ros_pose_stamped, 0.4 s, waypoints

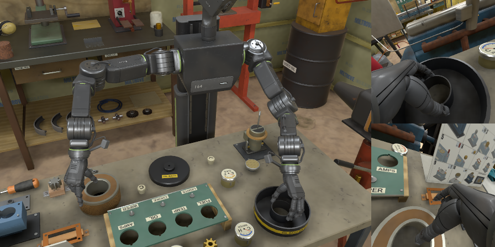R 558 -558 97, -2 19 -98, 83 -54 -13, 54, tips 12 -6 105, 12 84 105, 5 37 62, -8 34 56, -18 33 50. L 732 28 34, 8 -38 -92, -98 -20 0, 65, tips 13 -1 105, 17 -78 106, 3 -79 105, -10 -79 102, -24 -83 89. Base. Camera 1315 -452 850, -79 22 -57, 27 96 0
right_pose: {position: {x: 0.5579, y: -0.5581, z: 0.0975}, orientation: {x: -0.878, y: -0.468, z: -0.036, w: 0.091}}
right_gripper: {position: 0.0540}
right_thumb: {thumb_x: 0.0123, thumb_y: -0.0062, thumb_z: 0.1045}
right_index: {index_x: 0.0125, index_y: 0.0843, index_z: 0.1053}
right_middle: {middle_x: 0.0051, middle_y: 0.0365, middle_z: 0.0620}
right_ring: {ring_x: -0.0082, ring_y: 0.0341, ring_z: 0.0556}
right_little: {little_x: -0.0179, little_y: 0.0330, little_z: 0.0499}
left_pose: {position: {x: 0.7322, y: 0.0282, z: 0.0344}, orientation: {x: 0.758, y: -0.621, z: 0.153, w: 0.125}}
left_gripper: {position: 0.0649}
left_thumb: {thumb_x: 0.0130, thumb_y: -0.0008, thumb_z: 0.1045}
left_index: {index_x: 0.0174, index_y: -0.0781, index_z: 0.1061}
left_middle: {middle_x: 0.0034, middle_y: -0.0787, middle_z: 0.1054}
left_ring: {ring_x: -0.0104, ring_y: -0.0785, ring_z: 0.1021}
left_little: {little_x: -0.0237, little_y: -0.0826, little_z: 0.0886}
base: {forward: 0.0000, left: 0.0000, turn_left: 0.000}

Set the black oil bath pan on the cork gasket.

right_gripper: {position: 0.0537}
right_thumb: {thumb_x: 0.0123, thumb_y: -0.0062, thumb_z: 0.1046}
right_index: {index_x: 0.0122, index_y: 0.0839, index_z: 0.1049}
right_middle: {middle_x: 0.0052, middle_y: 0.0366, middle_z: 0.0621}
right_ring: {ring_x: -0.0083, ring_y: 0.0339, ring_z: 0.0549}
right_little: {little_x: -0.0173, little_y: 0.0332, little_z: 0.0494}
left_pose: {position: {x: 0.7323, y: 0.0284, z: 0.0327}, orientation: {x: 0.758, y: -0.621, z: 0.153, w: 0.125}}
left_gripper: {position: 0.0470}
left_thumb: {thumb_x: 0.0133, thumb_y: -0.0250, thumb_z: 0.1033}
left_index: {index_x: 0.0176, index_y: -0.0684, index_z: 0.1064}
left_middle: {middle_x: 0.0034, middle_y: -0.0727, middle_z: 0.1055}
left_ring: {ring_x: -0.0105, ring_y: -0.0749, ring_z: 0.1022}
left_little: {little_x: -0.0235, little_y: -0.0755, little_z: 0.0919}
base: {forward: -0.0001, left: -0.0002, turn_left: 0.000}
